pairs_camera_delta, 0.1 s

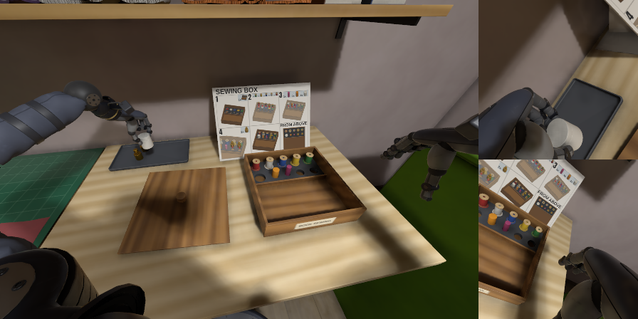R 363 29 372, 0 75 67, 0 -67 75, 96, tips 15 -12 123, 21 106 124, 4 106 125, -13 107 122, -28 104 102. L -354 -82 635, 0 74 67, -26 65 -72, 21, tips 15 -21 124, 15 -70 125, 6 -45 63, -10 -42 56, -22 -42 51. Base. Head 20 42. Camera 1306, 0 -74 -67

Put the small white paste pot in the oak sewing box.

R: position x=+0 y=+0 z=+0 | L: position x=+47 y=+6 z=-8 rotation rx=-0.2 ry=+0.2 rz=-0.1 grip=-15 thumb thumb_x=+1 thumb_y=-14 thumb_z=-3 index index_x=+1 index_y=+13 index_z=-3 middle middle_x=+0 middle_y=+0 middle_z=+0 ring ring_x=+0 ring_y=+0 ring_z=+0 little little_x=+1 little_y=+1 little_z=+0 | base forward=+0 left=+0 turn_left=+0.0 | head pan=+0.0 tilt=+0.1
